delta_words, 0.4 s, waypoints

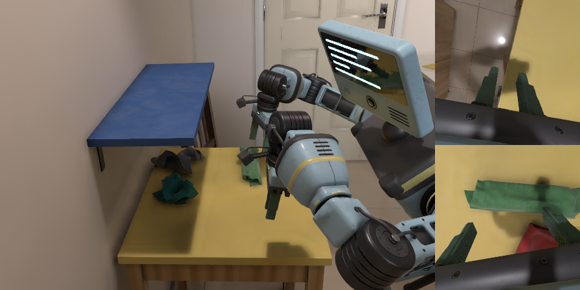R 108 607 1251, -20 98 0, -28 -6 96, 98. L 96 564 813, -18 98 1, 6 0 100, 28. Base. Camera 715, -2 44 90, 100 5 0

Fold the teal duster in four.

R left 65 up 5 near 64 tipnear 3 cw 12 tipleft 9 close 6 L right 0 B500500500
